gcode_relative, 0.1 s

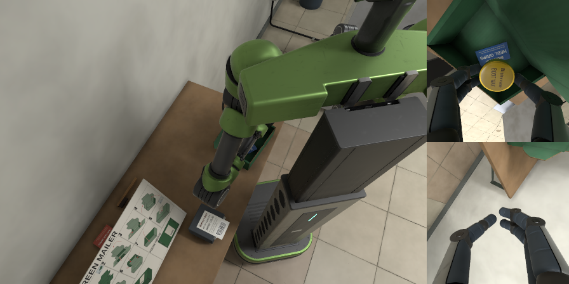R 548 -174 1026, 15 78 -61, -34 62 71, 4, tips 0 -11 145, 12 11 147, -12 10 146. L 265 119 932, 4 3 -100, 100 -3 4, 53, tips 0 35 145, 12 -36 147, -12 -36 147. Base. Camera -374 395 2043, 48 -7 -88, -17 -99 -1

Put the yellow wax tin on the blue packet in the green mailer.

T1 G91 G1 X0.0 Y0.0 Z0.0 A0.0 B0.0 C0.0 S4.1
T2 G91 G1 X-0.2 Y0.5 Z-16.5 A-0.1 B0.2 C-0.1 S38.5
